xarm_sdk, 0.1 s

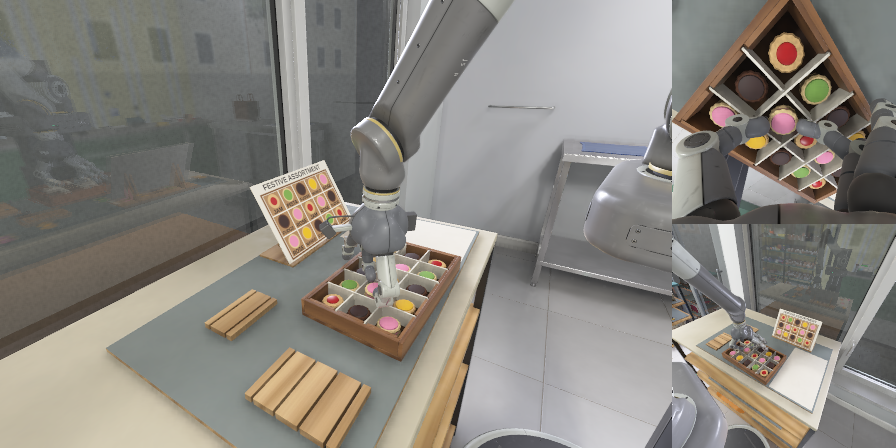R 433 257 52, 5 -4 -100, 81 -58 7, 32, tips 0 -30 158, 30 114 165, 0 26 160, -30 114 165. Base. Camera 123 677 414, 64 -65 -41, -72 -69 -1
arm.set_servo_cartesian([432.8, 256.9, 51.8, 176.1, 0.1, 54.4])
arm.set_gripper_position(181)
arm.move_thumb(0.0, -29.9, 158.0)
arm.move_index(30.3, 114.2, 165.2)
arm.move_middle(0.0, 25.7, 160.4)
arm.move_ring(-30.3, 113.8, 165.2)
base.move(0.0, 0.0, 0.0)

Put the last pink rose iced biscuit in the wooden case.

arm.set_servo_cartesian([432.9, 257.1, 53.7, 176.1, 0.1, 54.4])
arm.set_gripper_position(183)
arm.move_thumb(0.0, -30.9, 158.0)
arm.move_index(30.3, 113.8, 165.6)
arm.move_middle(0.0, 26.7, 160.4)
arm.move_ring(-30.3, 113.6, 165.5)
base.move(0.2, 0.0, 0.0)
